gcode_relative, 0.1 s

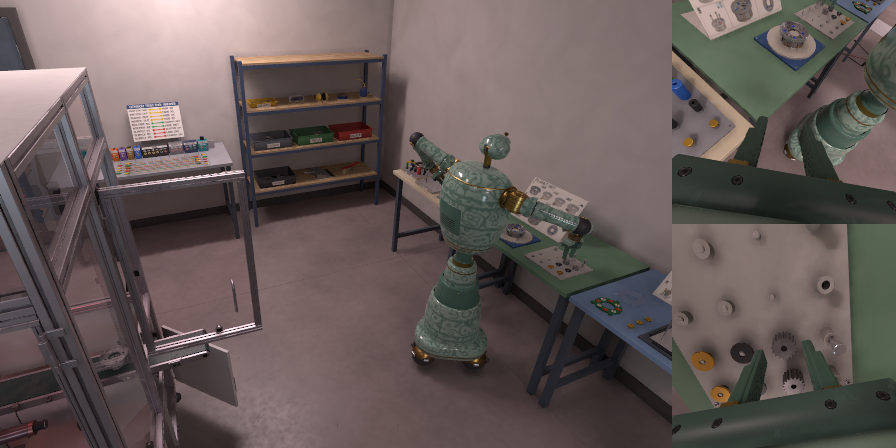R 469 -321 907, 0 0 -100, 100 -2 0, 44. L 184 463 1079, 38 -66 -65, -86 -51 0, 40. Base. Camera -1528 -1557 2198, 35 80 -49, 92 -40 0

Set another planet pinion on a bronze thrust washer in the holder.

T1 G91 G1 X-0.4 Y-1.0 Z-11.4
